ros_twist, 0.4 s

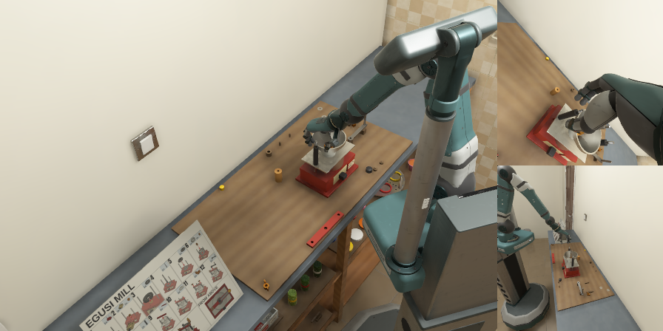R 449 215 267, 9 -8 -99, 80 59 2, 42, tips 15 18 125, 24 75 125, 7 76 125. Base. Camera -659 627 1378, 70 -11 -71, -23 -97 -8

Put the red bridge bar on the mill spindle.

twist: {linear: {x: -0.093, y: 0.017, z: -0.218}, angular: {x: 0.16, y: 0.16, z: -0.20}}
gripper: {position: 0.042}
thumb: {thumb_x: 0.000, thumb_y: 0.000, thumb_z: 0.000}
index: {index_x: 0.000, index_y: 0.000, index_z: 0.000}
middle: {middle_x: 0.000, middle_y: 0.000, middle_z: 0.000}
cmd_vel: {linear: {x: 0.000, y: 0.000}, angular: {z: 0.000}}
